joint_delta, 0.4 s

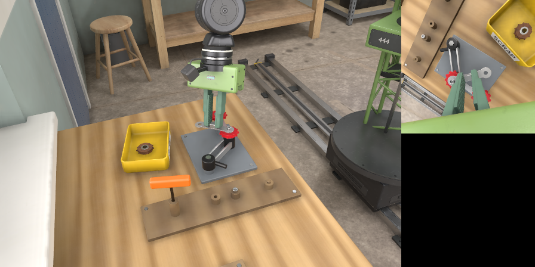R joints 6 44 97 27 26 -53, 963 -49 64, 28 18 -94, 40 -91 -5, 15. Torso joints 520. Camera 1354 425 517, -48 -64 -60, -77 64 -7

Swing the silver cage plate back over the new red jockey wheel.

R490492518434455629485
